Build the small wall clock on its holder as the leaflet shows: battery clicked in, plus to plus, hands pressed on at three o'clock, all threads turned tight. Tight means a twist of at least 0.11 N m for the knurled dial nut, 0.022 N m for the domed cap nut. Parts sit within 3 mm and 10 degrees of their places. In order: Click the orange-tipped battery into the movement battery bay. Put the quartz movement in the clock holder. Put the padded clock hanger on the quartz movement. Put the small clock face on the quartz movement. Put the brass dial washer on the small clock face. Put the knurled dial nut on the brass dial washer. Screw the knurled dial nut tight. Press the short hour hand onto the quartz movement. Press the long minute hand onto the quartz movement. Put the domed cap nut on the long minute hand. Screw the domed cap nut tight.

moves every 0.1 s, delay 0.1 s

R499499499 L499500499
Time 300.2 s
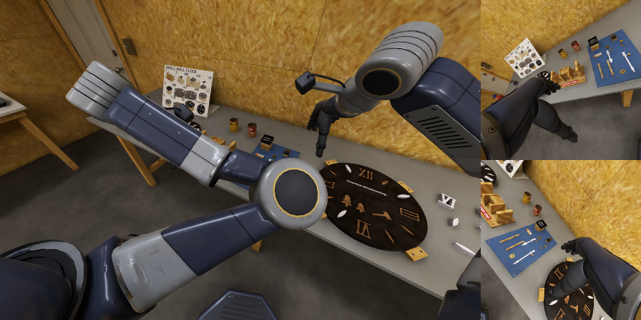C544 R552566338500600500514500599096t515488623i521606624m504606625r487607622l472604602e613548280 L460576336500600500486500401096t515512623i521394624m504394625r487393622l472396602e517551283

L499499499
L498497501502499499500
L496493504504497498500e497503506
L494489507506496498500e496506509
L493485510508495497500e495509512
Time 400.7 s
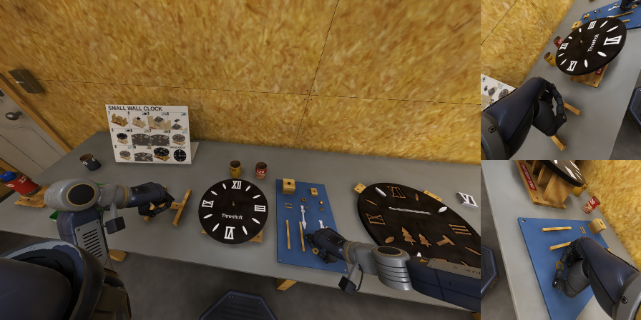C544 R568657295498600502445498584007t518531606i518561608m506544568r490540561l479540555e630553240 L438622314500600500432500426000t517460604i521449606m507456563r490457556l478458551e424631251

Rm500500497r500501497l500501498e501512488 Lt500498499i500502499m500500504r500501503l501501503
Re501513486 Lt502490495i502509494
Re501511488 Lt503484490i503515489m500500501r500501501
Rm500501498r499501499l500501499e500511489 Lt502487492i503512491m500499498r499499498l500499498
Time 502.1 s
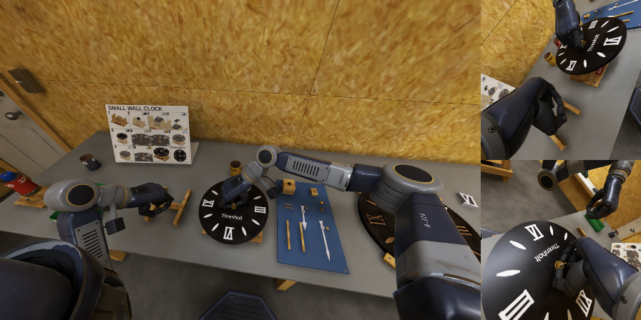C544 R495632324497600500404497471006t518532607i518562609m507543574r490540566l478539560e589572300 L438622314500600500432500426000t517460606i519448608m507456568r490459560l478460555e424631250

R501500499t500505496i501492495m500500498r500500498l501501499
Rt501512493i502485492m500500497r500500497l501500497
Rt501516492i503483491m500500497
Rt502515492m500500497r500500497l501500497
Rt502517491i504482490m500500497r500500497l501500497
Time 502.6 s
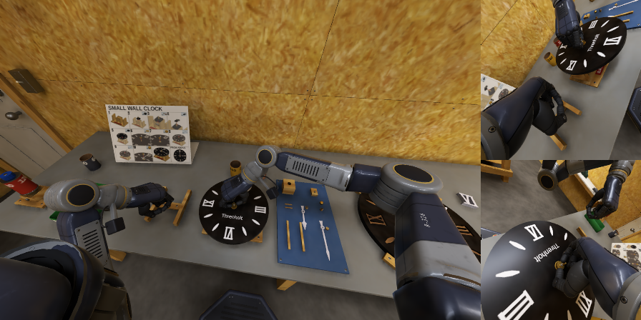C544 R495632324498600500404498471005t518532606i518560607m507543571r490540563l479539557e589572300 L438622314500600500432500426000t517460606i519448608m507456568r490459560l478460555e424631250

Rm500500497
Rm500500497r500500497l500500498
R501500499500502500500m500500497l500500498
R501501499500511500500m500500497r500501497
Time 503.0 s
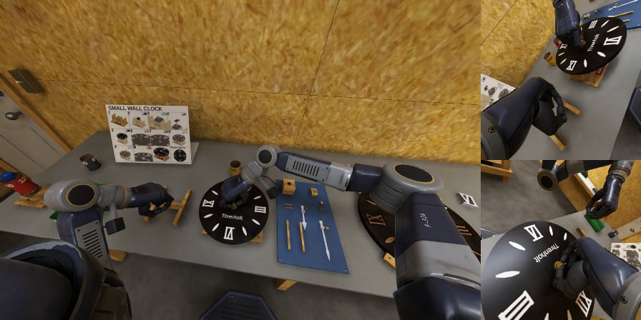C544 R495632324497600500404497471004t518532606i518560608m507543568r491540560l479539554e589572300 L438622314500600500432500426000t517460606i519448608m507456568r490459560l478460555e424631250

R501501499500518500500e510491496
R501500499500513500500m500501498l500501499 Lt501499499
hold
Rt505517490m500501498r499501499l500501499
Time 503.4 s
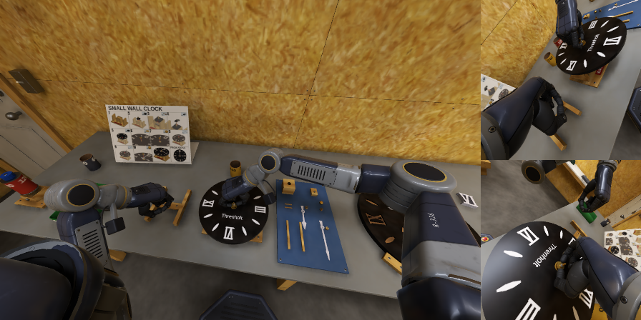C544 R495632324498600500401498488004t515533606i518560608m507544565r491540558l479539553e592569299 L438622314500600500432500426000t517460606i519448608m507456568r490459560l478460555e424631250

hold
hold
R501501500500511500500r500501499l500501499
R501501500500520500500e508484497
R501500499500515501500
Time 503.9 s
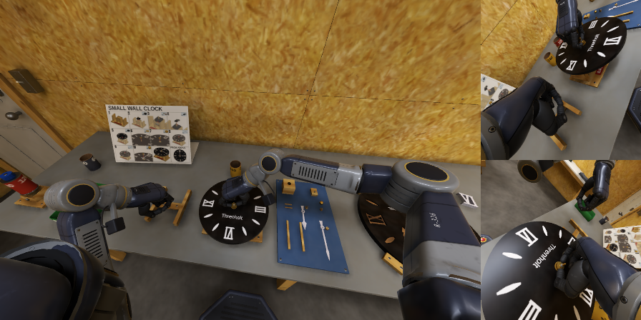C544 R495632324498600500400498495005t515533606i518560608m507545563r490541557l479541552e593568299 L438622314500600500432500426000t518460606i519449608m507456568r490459560l478460555e424631250

hold
R501501499500502500500
hold
hold
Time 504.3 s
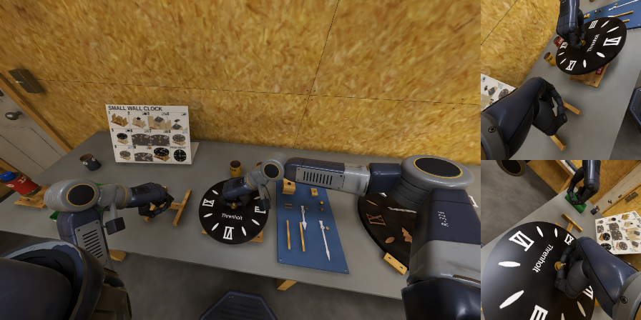C544 R495632324497600500400497508005t514533606i518560608m507545563r490542556l478541551e594564298 L438622314500600500432500426000t518460606i519449608m507456568r490459560l478460555e424631250

R501501500500511499500
R502501500499520500500e498474501
R501501499500515500500
R501501499500506500500t508517490r499501500l500501500
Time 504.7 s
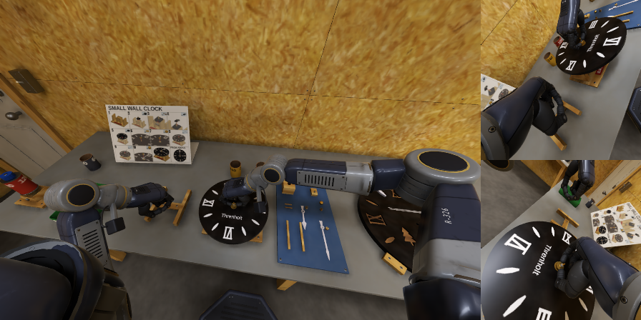C544 R496632324498600500402498522005t514533606i518560608m507545563r490542556l478541551e594559299 L438622314500600500432500426000t518460606i519449608m507456568r490459560l478460555e424631250

hold
hold
R501501497500511500500
R501501497500520500500e495481501
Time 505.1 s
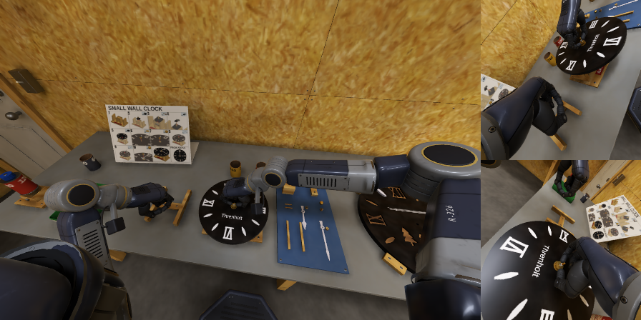C544 R496632324497600500404498527005t515533606i518560608m507545563r489543556l478542551e593556298 L438622314500600500432500426000t518460606i519449608m507456568r490459560l478460555e424631250

R500501496499515500500
hold
R499500496500501500500
hold
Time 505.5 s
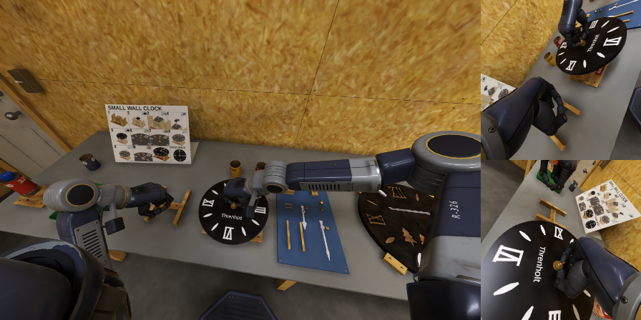C544 R496631324498600500411498545004t515533606i518559608m507545563r489543556l478542551e592551299 L438622313500600500432500426000t518460606i519449608m507456568r490459560l478460555e424631250

hold
R500499498
hold
hold
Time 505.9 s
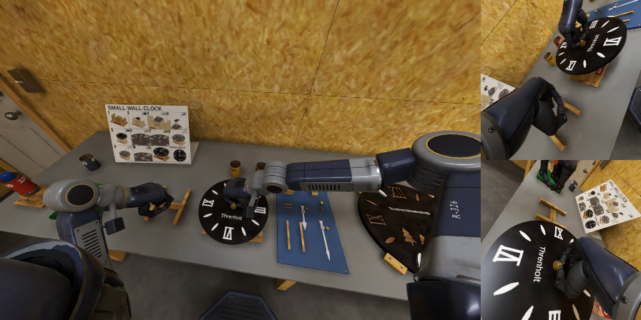C544 R496631324498600500411498545004t515533606i518559608m507545563r489543556l478542551e592551299 L438622313500600500432500426000t518460606i519449608m507456568r490459560l478460555e424631250

hold
R500499498
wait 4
Rt504509495i502491495
Rt500499500i500499500
Rt500498500i500501500
Rt500497500i500503500
R501500499t500495502i499505500
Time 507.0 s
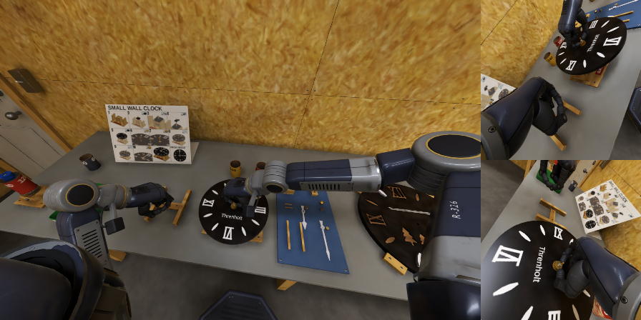C544 R496631325498600500411498545006t515532607i518560608m507545563r489543556l478542551e592551299 L438622313500600500432500426000t518460606i519449608m507456568r490459560l478460555e424631250

Rt500495500i499507500m500499503r500499502l500499501
Rt501497500i499505500m500499506r500499504l501498505
Rl500498503
Rt502500499m500500506r500499506l501498505
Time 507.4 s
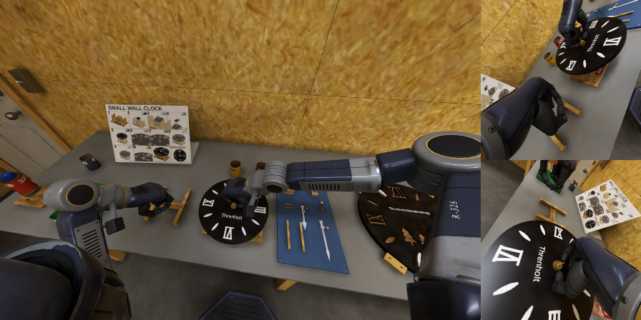C544 R496631325498600500411498545013t516527607i517567608m507543567r490542559l478541554e592551299 L438622314500600500432500426000t518460606i519449608m507456568r490459560l478460555e424631250

Rm499500506l500500503
Rr500499505
Rl501500502
Rm500500501l501500501
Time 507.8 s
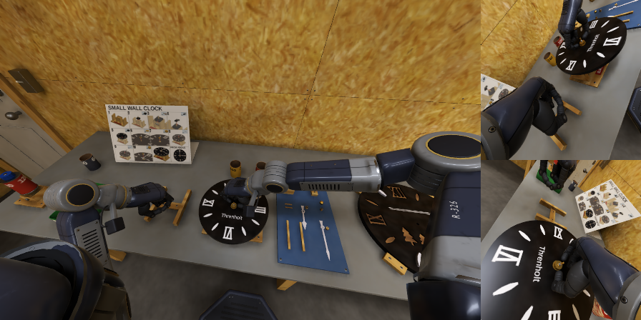C544 R496631325498600500411498545013t517527606i517567608m506543573r490540564l478540557e592551299 L438622314500600500432500426000t518460606i519449608m507456568r490459560l478460555e424631250

hold
Rl500500501
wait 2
R500495497l501499501
R499488496
R505481497
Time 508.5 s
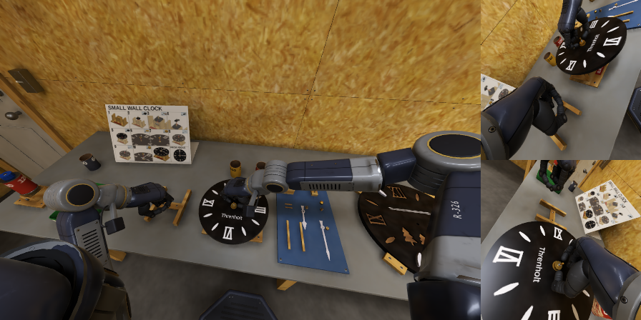C544 R496630324498600500411498545013t517527606i517567608m506543574r490540566l479539560e592551299 L438622314500600500432500426000t518460606i519449608m507456568r490459560l478460555e424631250

R516477499
R530482501e526492481
R543494503e533501475
R550503503e538511470
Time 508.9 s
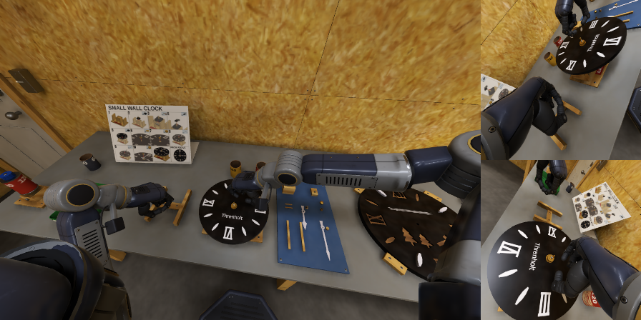C544 R505622325498600500411498545013t517527606i517567608m506543574r490540566l479539560e599547293 L438622314500600500432501426000t518460606i519449608m507456568r490459560l478460555e424631250

R552507504e536516468
R551508504500500500500e532518467
R551508504e528520466
R551509504501500499500e524522466
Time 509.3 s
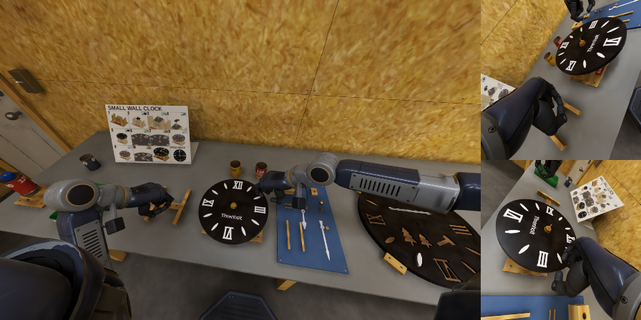C544 R528625327497600500411497545013t517527606i517567608m506543574r490540566l479539560e615552279 L438622314500600500432500426000t518460606i519449608m507456568r490459560l478460555e424631250

R550512504e520523468
R547518504e515522472
R544524504500500500500e511523475
R539527503e507524480
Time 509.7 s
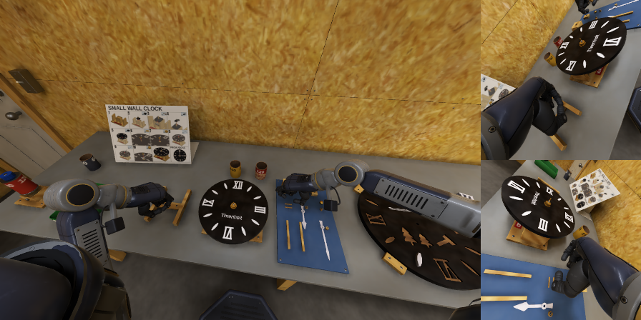C544 R549632330497600501411497545013t517527606i517567608m506543574r490540566l479539560e624562265 L438622314500600500432500426000t518460606i519449608m507456568r490459560l478460555e424630250

R534527503e504523484
R528524502e502519488
R522521502e500515493
R515518501
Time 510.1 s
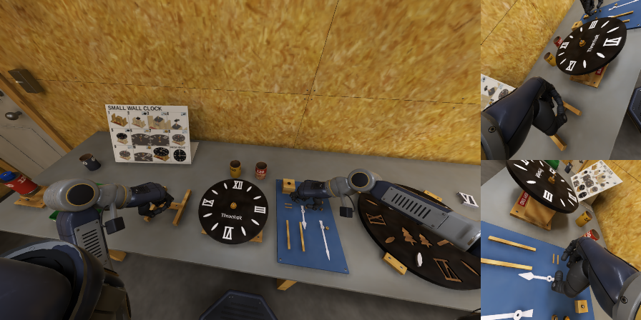C544 R563643331497600501411497545013t517527606i517567608m506543574r490540566l479539560e626572257 L438622314500600500432500426000t518460606i519449608m507456568r490459560l478460555e424631250

R508515500501501499500
R503511499
R500504499500500500500 Lt500498499
hold
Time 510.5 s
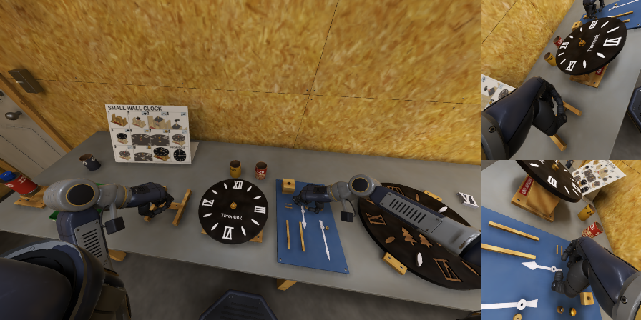C544 R566649332498600502411497546013t517527606i517567608m506543574r490540566l479539560e626577256 L438622314500600500432500426000t518460606i519449608m507456568r490459560l478460555e424631250

hold
hold
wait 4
R499505500
R499511500
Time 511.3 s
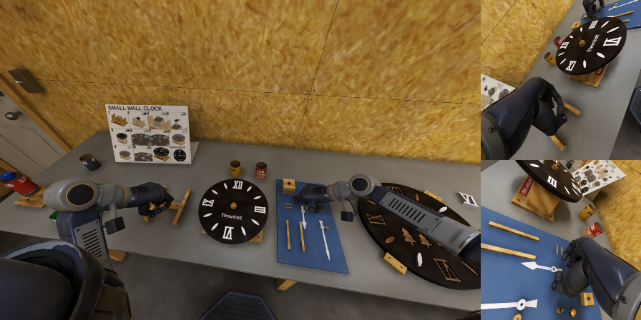C544 R566649332497600501411497546013t517527606i517567608m506543574r490540566l479539560e626577256 L438622314500600500432500426000t517460605i519449608m507456568r490459560l478460555e424631250

R500514500500500499500
R500513500
R500510500e498504503
R500507499e499502501
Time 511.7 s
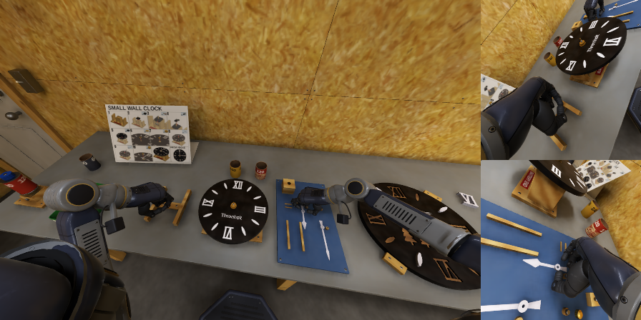C544 R566655332498600501411498546013t517527606i517567608m506543574r490540566l479539560e625580257 L438622314500600500432500426000t517460605i519449608m507456568r490459560l478460555e424631250

Re499501501
R499500499
hold
hold
Rt500504500i501495499
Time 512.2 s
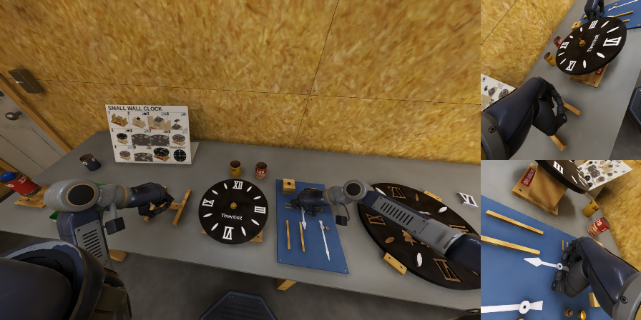C544 R566657332498600501411498546013t517527606i517567608m506543574r490540566l479539560e624581257 L438622314500600500432500426000t517460605i519449608m507456568r490459560l478460555e424631250

Rt500505500
Ri501495500
Ri500495500
Ri500495500
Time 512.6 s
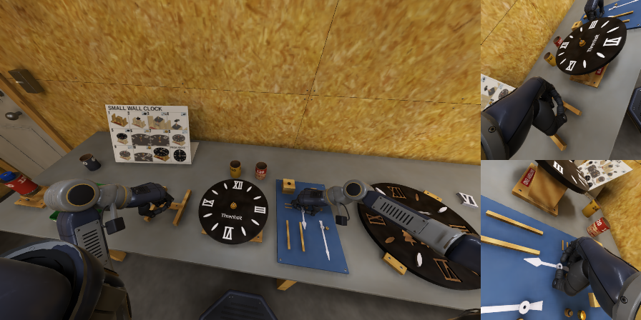C544 R566657332498600501411498546007t517531606i518562608m506543574r490540566l479539560e624581257 L438622314500600500432500426000t517460605i519449608m507456568r490459560l478460555e424631250

Rt500501500i500495500
Rt500503500i501495500
Rt500504500i500495500
Rt500501500i500497500
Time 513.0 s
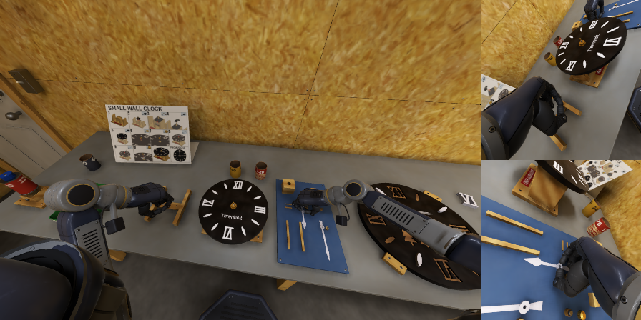C544 R566657332498600501411498546002t517533606i519557608m506543574r490540566l479539560e624581257 L438622314500600500432500426000t517460605i519449608m507456568r490459560l478460555e424631250

Rt500501499i500498498l500500499
Rt501503498i501496497m500500498r500500498l500500498
Rm500500497r500500497l500500497
Rt501505498i501495498m500500497
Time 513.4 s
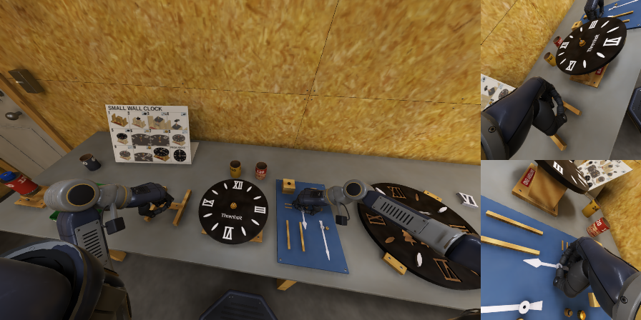C544 R566657332498600501411498546001t517533606i519557608m506543573r490540565l479539559e624581257 L438622314500600500432500426000t517460605i519449608m507456568r490459560l478460555e424631250

Ri501494498m500500497r500500497l501501497
Rt500506497i501493497m500500497r500500497
Rm500500497l501501498
R500498499i501493496m500500497r500501497l500501498
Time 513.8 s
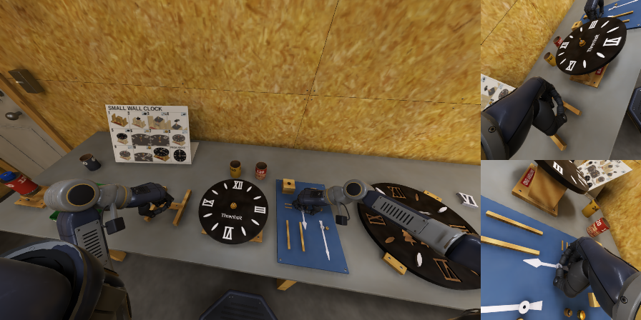C544 R566657332498600501411498546001t517534607i518556608m506543569r490540561l479540555e624581257 L438622314500600500432500426000t517460605i519449608m507456568r490459560l478460555e424631250

R500495499
R500491499m500500497r500501497l500500498
R499488499m500500497l500501498
R495483499500497500500
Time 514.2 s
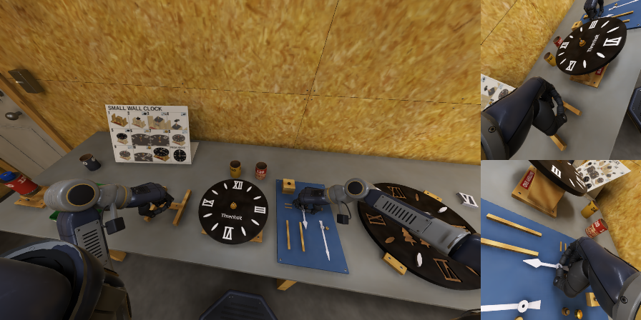C544 R566654332498600501411498546001t517534607i518556608m506543565r490541558l478540553e625580257 L438622314500600500432500426000t517460605i519449608m507456568r490459560l478460555e424631250

R491478498500493500500m500501498r500501498
R485475497500489500500e499488511
R482475497500485500500e497487516
R479475497500483500500e495490518
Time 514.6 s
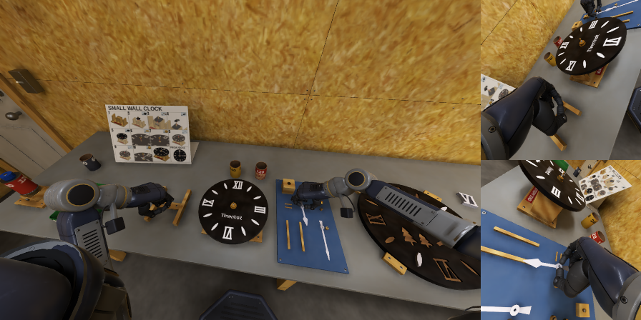C544 R562645332498600501406498534002t517534607i518556608m506544563r490542556l478542552e625576259 L438622314500600500432500426000t517460605i519449608m507456568r490459560l478460555e424631250

R478475497500482500500e493491520
R478475496500482500500e492492520
R478476497500483500500t501507496m500501500r500501499l500500499e490491522
R477477497499483500500e488492524
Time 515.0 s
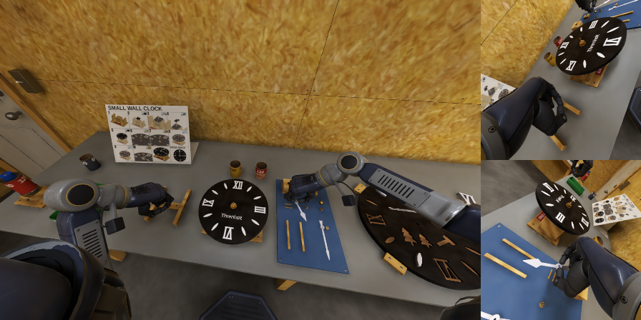C544 R552634330498600501400498507002t517534607i518556608m506544563r490542556l478542552e622571267 L438622314500600500432500426000t517460605i519449608m507456568r490459560l478460555e424631250

R476479496499482500500e486492525
R474484496500482500500e485494524
R472489496500482500500e483497524
R470494495500482500500e480499525
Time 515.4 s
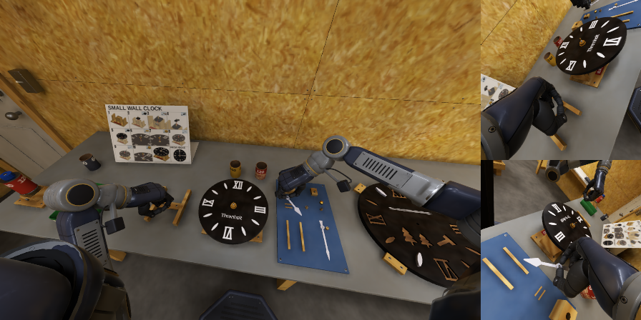C544 R541626329498600500402498480002t518534607i518556608m506545563r490543555l478542551e617567277 L438622314500600500432500426000t517460605i519449608m507456568r490459560l478460555e424630250

R468496496500483501500e476500527
R467497495500483500500e474500527
R468497495500482500500e472500526 Le497500502
R468496496500482500500e469501525
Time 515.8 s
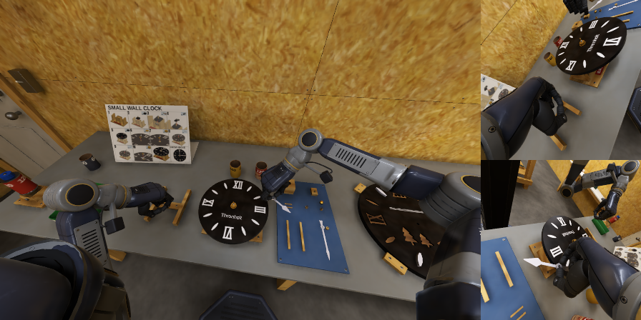C544 R527624327498600500411498455002t518534607i518556608m506545563r490543555l478542551e606566289 L438621314500600500432500426000t517460605i519449608m507456568r490459560l478460555e423630250

R468497495500483500500e468501523
R468498495500483500500e467499521
R469497495500482500500e463498521
R469497495500482500500e464499517
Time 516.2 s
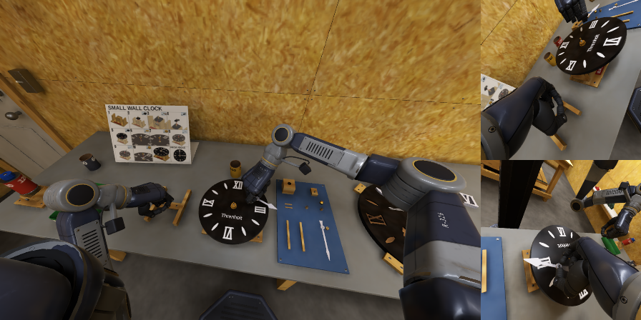C544 R513623326498600499426498433002t518534607i518556608m506545563r490543555l478542551e593567299 L438622313500600500432500426000t517460605i519449608m507456568r490459560l478460555e424631250

R470497496501484500500e462499516
R473497496501486500500e466497512
R477498496500487500500
R482499496500489500500
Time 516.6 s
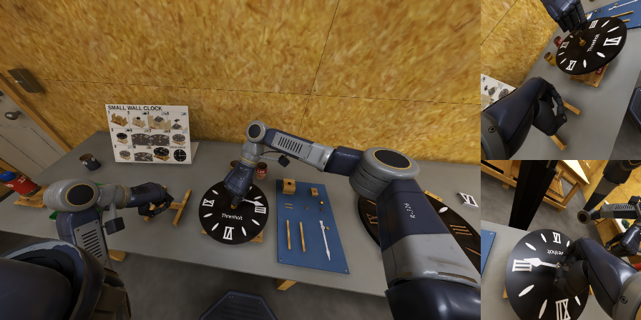C544 R501622324499600499444498417002t518534607i518556608m506545563r490543555l478542551e577566305 L438622313500600500432500426000t517460605i519449608m507456568r490459560l478460555e424631250

R486499496500491500500
R490501497500494501500
R494504498500497501500
R498503499501499500500
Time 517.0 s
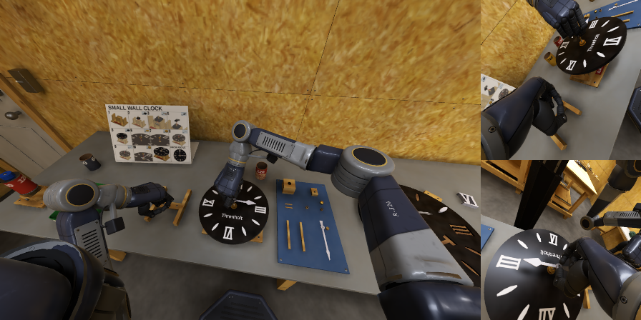C544 R495622323499600498455498411002t518534607i518556608m506545563r490543555l478542551e567566308 L438622313500600500432500426000t517460605i519449608m507456568r490459560l478460555e424631250

hold
R501499499500500500500
hold
hold
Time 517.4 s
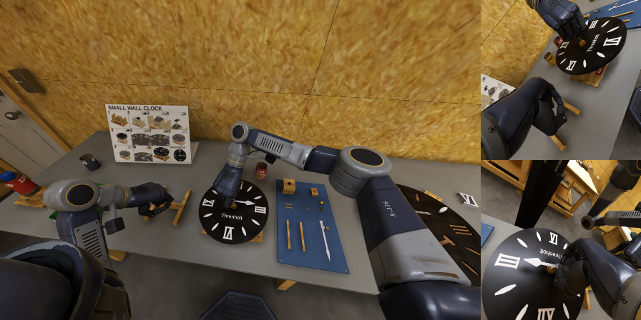C544 R494623323499600498455498411002t518534607i518556608m506545563r490543555l478542551e566567308 L438622313500600500432500426000t517460605i519449608m507456568r490459560l478460555e424631250

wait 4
R502499498
hold
hold
hold
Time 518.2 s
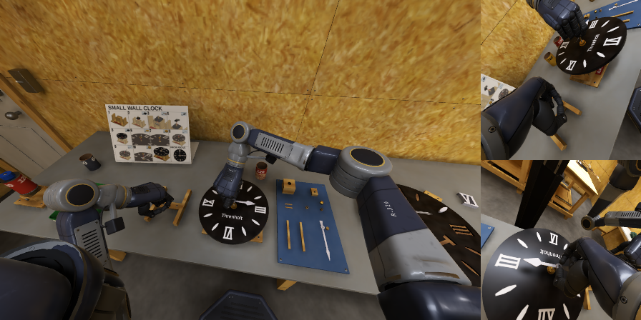C544 R494623323499600498455498411002t518534607i518556608m506545563r490543555l478542551e566567308 L438622313500600500432500426000t517460605i519449608m507456568r490459560l478460555e424631250

R501502499500500499500
R501504499499500498500
R501504498
R501504498499500499500
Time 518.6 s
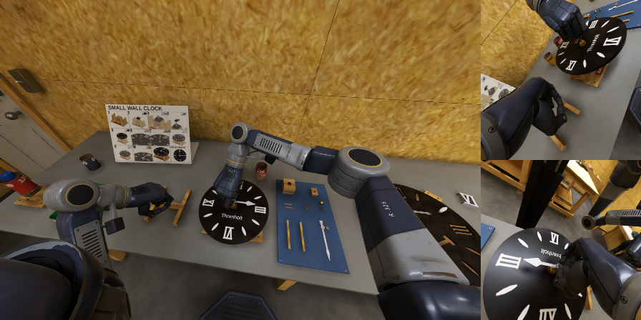C544 R495624323501600497455498411002t518534607i518556608m506545563r490543555l478542551e565567308 L438622313500600500432500426000t517460605i519449608m507456568r490459560l478460555e424631250

R502504498
R501504498
R501505499
R501505499
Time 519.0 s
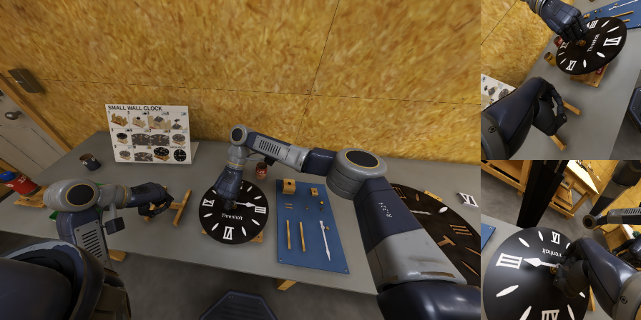C544 R495626323501600497455498411002t518534607i518556608m506545563r490543555l478542551e565568308 L438622313500600500432500426000t517460605i519449608m507456568r490459560l478460555e424631250

R501504499
R501503499
R501502499
hold
